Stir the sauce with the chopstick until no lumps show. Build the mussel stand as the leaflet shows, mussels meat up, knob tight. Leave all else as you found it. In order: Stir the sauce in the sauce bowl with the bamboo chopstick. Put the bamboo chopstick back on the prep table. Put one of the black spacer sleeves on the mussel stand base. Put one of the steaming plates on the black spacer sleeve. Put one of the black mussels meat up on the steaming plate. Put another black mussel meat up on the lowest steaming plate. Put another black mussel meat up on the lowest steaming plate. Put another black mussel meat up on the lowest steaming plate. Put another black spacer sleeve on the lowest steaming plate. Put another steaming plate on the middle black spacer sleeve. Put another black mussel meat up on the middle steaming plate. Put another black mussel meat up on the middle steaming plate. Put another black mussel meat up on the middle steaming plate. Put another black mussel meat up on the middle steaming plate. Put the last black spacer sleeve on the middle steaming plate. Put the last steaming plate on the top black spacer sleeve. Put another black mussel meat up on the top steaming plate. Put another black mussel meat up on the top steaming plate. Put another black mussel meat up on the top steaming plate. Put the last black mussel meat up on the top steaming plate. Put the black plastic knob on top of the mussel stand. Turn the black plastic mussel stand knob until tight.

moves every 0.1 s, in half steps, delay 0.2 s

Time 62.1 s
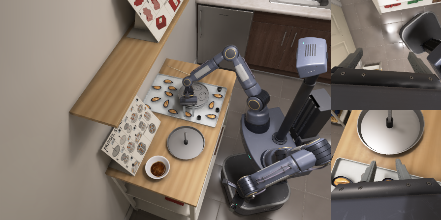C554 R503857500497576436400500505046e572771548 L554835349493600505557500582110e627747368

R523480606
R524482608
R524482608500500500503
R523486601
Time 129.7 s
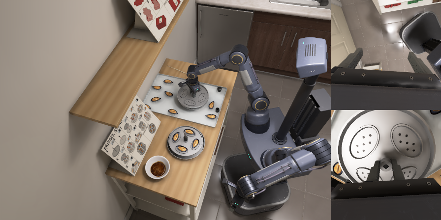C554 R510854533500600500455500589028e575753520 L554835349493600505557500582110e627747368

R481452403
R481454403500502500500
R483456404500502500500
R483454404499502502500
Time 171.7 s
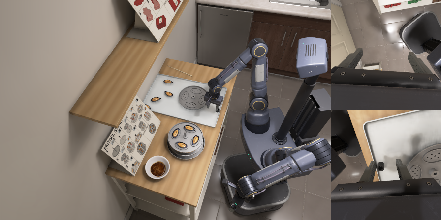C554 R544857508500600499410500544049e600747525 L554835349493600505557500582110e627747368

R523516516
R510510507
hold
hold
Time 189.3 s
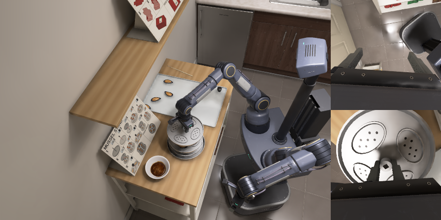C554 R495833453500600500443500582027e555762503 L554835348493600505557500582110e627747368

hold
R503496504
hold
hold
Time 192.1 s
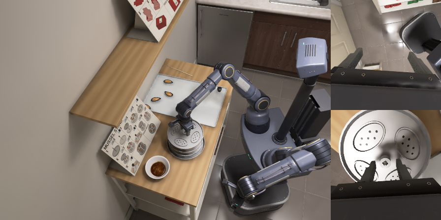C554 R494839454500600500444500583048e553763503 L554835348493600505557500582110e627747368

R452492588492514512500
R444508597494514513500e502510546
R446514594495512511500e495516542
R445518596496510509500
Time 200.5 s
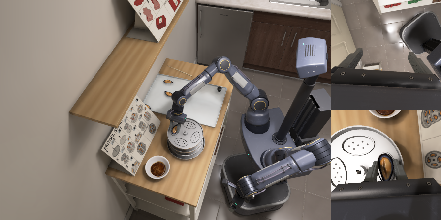C554 R478842457482591464411500545041e552770521 L554835348493600505557500582110e627747368

hold
hold
hold
hold
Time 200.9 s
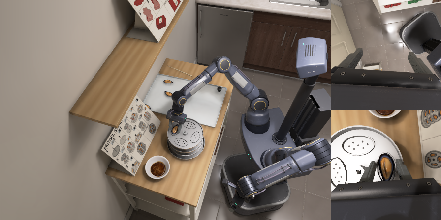C554 R478842457482591464411500545049e552769521 L554835348493600505557500582110e627747368

hold
R501498503
hold
hold
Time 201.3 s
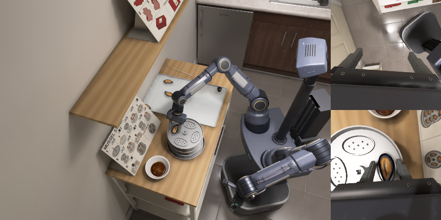C554 R478842457482591464411500545049e552769521 L554835348493600505557500582110e627747368

R502500501
hold
R502496501
R502486501
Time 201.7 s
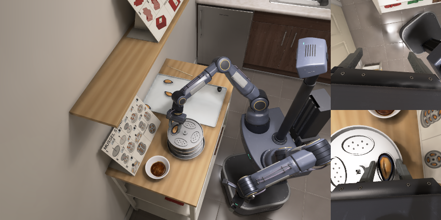C554 R478842458482591464411500545049e552770521 L554835348493600505557500582110e627747368

R503472504
R500456522500508500500
R495450545500520500500
R492468570500530500500
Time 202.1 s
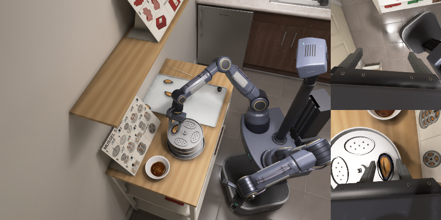C554 R478837460481592464412500547049e554768521 L553835348493600505557500582110e627747368

R490494587500534500500
R488512599500534500500
R488520604500532500500
R487524610500532500500
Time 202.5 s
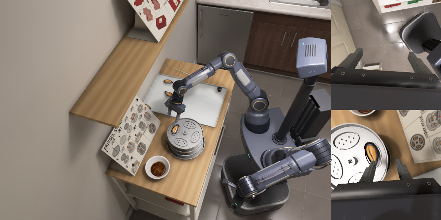C554 R475833474474591469423500564049e560764525 L554835349493600505557500582110e627747368

R489526611500532500500
R489526611499532502500
R488526608500530500500
R489526611500532500500e504512527
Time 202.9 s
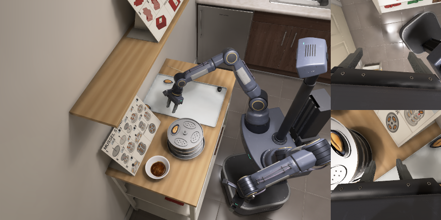C554 R472840501466591477443500582049e565764531 L554835349493600505557500582110e627747368

R488526608502532501500
R491524607502530501500
R490524609500530500500
R490524609500532500500
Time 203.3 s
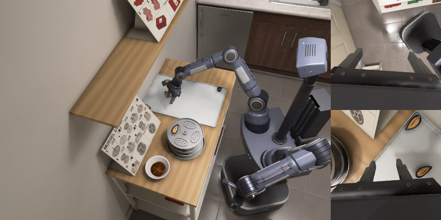C554 R470845522463591484461500592049e566765535 L554835349493600505557500582110e627747368

R490526609500532500500
R488524608502530501500
R489524606502530501503
R491524607500530500500
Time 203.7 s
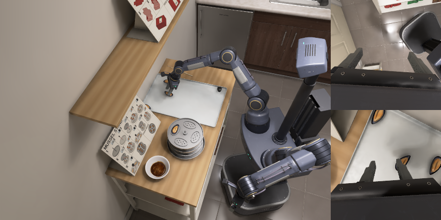C554 R467851546460591493484500599049e564770540 L554835349493600505557500582110e627747368

R493524608500532500500
R492526606502532501500
R490526605501534503500
R493526590499530502500
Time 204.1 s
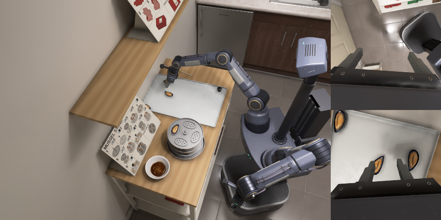C554 R464857572460592504511500599052e559780545 L554835349493600505557500582110e627747368

R496524574500524500500
R497522550502516501500
R498518526502510501500
R501510512
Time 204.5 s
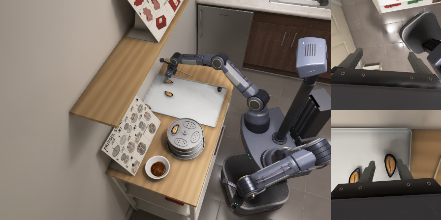C554 R463863589461591511528501596052e554790548 L553835349493600505557500582110e627747368

hold
hold
hold
hold
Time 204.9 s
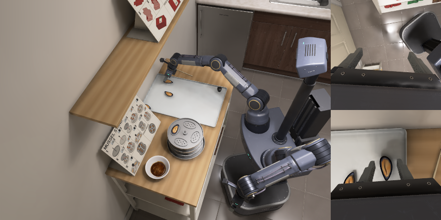C554 R463865590461591512531500595052e553792548 L554835349493600505557500582110e627747368

hold
hold
R502496496
hold
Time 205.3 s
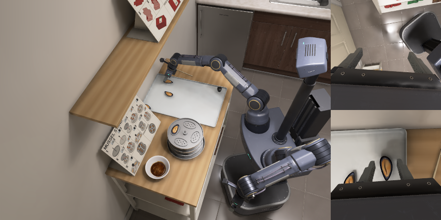C554 R463865590461591512530500595052e553791548 L554835349493600505557500582110e627747368

hold
hold
R503508499500498500500
R505518498
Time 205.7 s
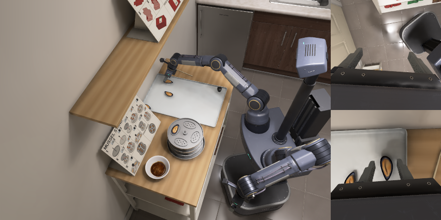C554 R463865590461591512530500595052e553791548 L554835349493600505557500582110e627747368

R505530498500498500500
R504534497500498500500
R504532497
R503522499
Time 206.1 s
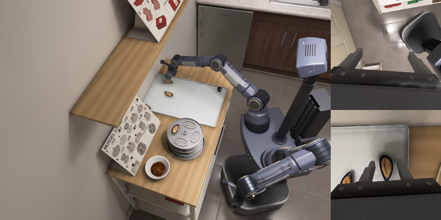C554 R463870590461591512529500596052e553793549 L554835349493600505557500582110e627747368

R503510499
hold
hold
R501498498500500500481
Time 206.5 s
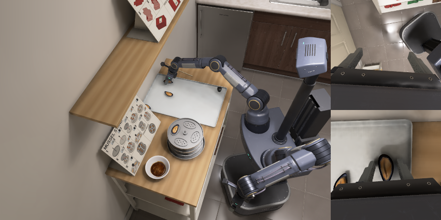C554 R463874590461591512529500596052e552795550 L553835349493600505557500582110e627747368

hold
hold
hold
hold
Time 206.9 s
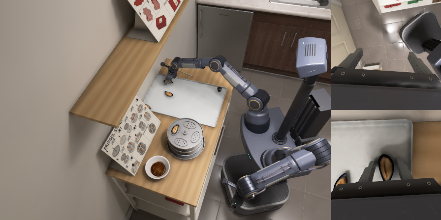C554 R463874590461591512529500596052e552795549 L553835349493600505557500582110e627747368

hold
R503496499
R503490499500500500496
R503482499
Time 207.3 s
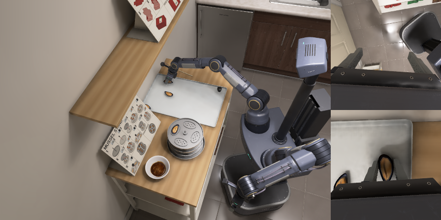C554 R463874590461591512529500596036e552795549 L553835349493600505557500582110e627747368

R501472498
R501466498
R503468499
R503478499
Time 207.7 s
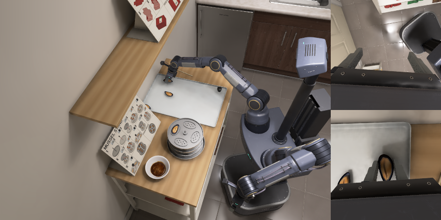C554 R463870590461592511529500596036e553794549 L553835349493600505557500582110e627747368

R503488499
hold
hold
hold
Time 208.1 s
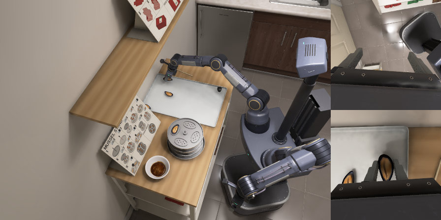C554 R463867590461592512529500596036e553792549 L553835349493600505557500582110e627747368

hold
R504488493
R505478480
R512468454502502501500e520456487
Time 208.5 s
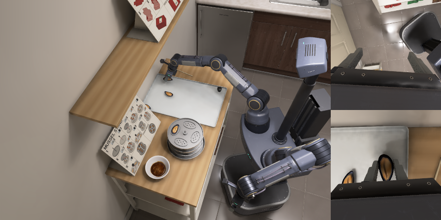C554 R463867590461592511529500596036e553792549 L553835349493600505557500582110e627747368

R518466428e525438477
R522462411500504500500
R525466405
R526468399498504499500
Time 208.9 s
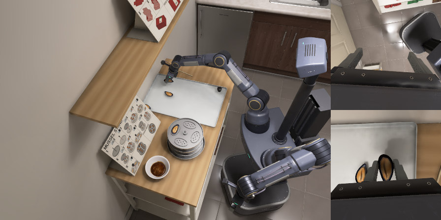C554 R466860578461591513530499595036e557782545 L554835349493600505557500582110e627747368

R525466396498504499500
R524468398500504500500
R525468401500504500500
R526468399500504500500
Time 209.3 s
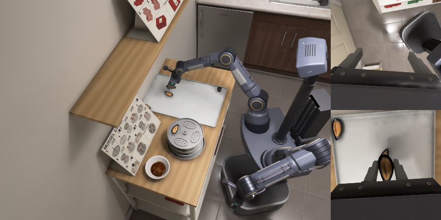C554 R471853554461591514534500594036e564765533 L554835349493600505557500582110e627747368

R526468399500504500500
R524470398498504499500
R524468398498504499500
R525468401501504498500
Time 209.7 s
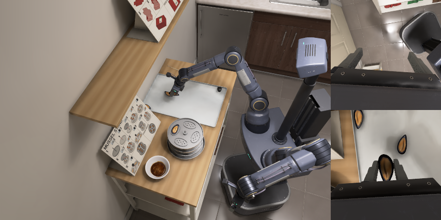C554 R476847534462591515536500593036e568759526 L554835349493600505557500582110e627747368

R525468401500504500500
R523470400500504500500
R525470401
R526470399500504500500
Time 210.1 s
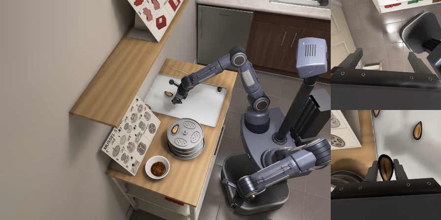C554 R481840512462591516539500592036e572754518 L554835349493600505557500582110e627747368

R529472398498504499500e503494477
R534482401498504499500
R539492403500504500500
R546508413500504500500
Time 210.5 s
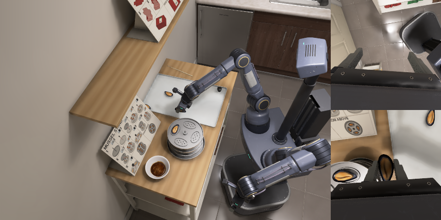C554 R488834487463591517542500591036e574751511 L554835348493600505557500582110e627747368

R548520426500504500500
R539526448
R527526473
R513524491
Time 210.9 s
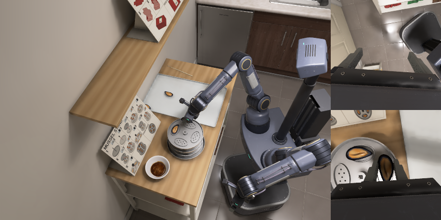C554 R496837472463591519544500590036e574750505 L554835348493600505557500582110e627747368

R505520498498500499513
R502512501
hold
hold
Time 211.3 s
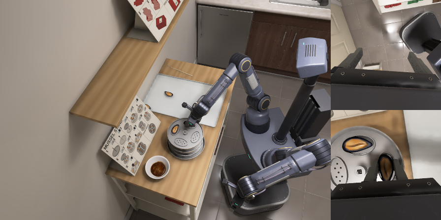C554 R498842470464591518545500589036e573750503 L554835348493600505557500582110e627747368

hold
hold
hold
hold
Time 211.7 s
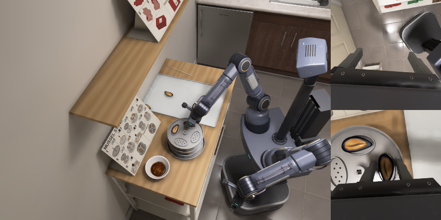C554 R498842470464591518545500589049e573750503 L554835348493600505557500582110e627747368

hold
hold
R502500505
hold
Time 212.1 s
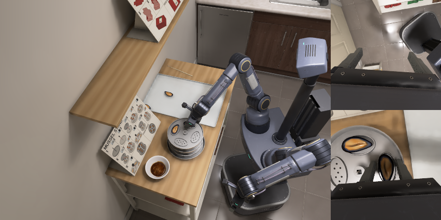C554 R498842470464591518545500589049e573750503 L554835348493600505557500582110e627747368

hold
hold
R502486501
R500472504
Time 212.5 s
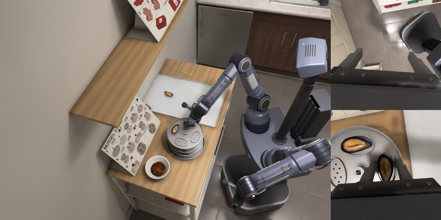C554 R498842470464591518545500589049e573750503 L554835348493600505557500582110e627747368

R495458520498502499500
R487456543496504494500
R478478570495506488500
R472506591493506487500
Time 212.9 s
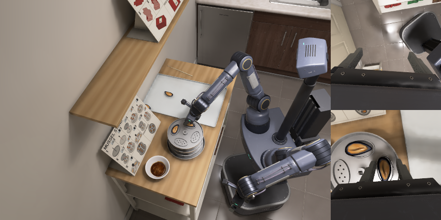C554 R497836473465592518545500589049e575750505 L554835348493600505557500582110e627747368

R470526597493506487500
R470532597495506488500
R468534596494504490500
R468534596494504490500
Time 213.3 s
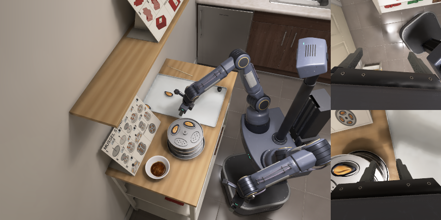C554 R491838492475596514550500587049e574751511 L554835348493600505557500582110e627747368

R470534597494506490500
R470536595496506491500
R470534592495504493500
R469534594494504490503
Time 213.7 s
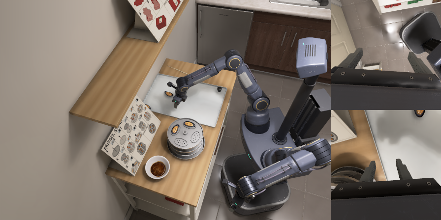C554 R483846515484598510553500585049e564758518 L554835349493600505557500582110e627747368

R470534592494506490500
R469534594494506490500e453560539
R470534592494504490500
R471538593494506490500
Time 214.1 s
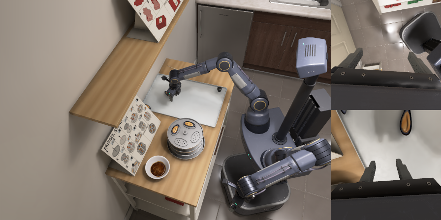C554 R475854535492599506556500583052e554769525 L553835349493600505557500582110e627747368

R474538583495506493500
R478536572495504493500
R486528546
R491522527498502499500
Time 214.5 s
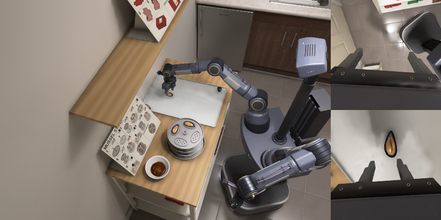C554 R470862552498600501559500581052e546782531 L553835349493600505557500582110e627747368

R497508510500502500500
hold
hold
hold
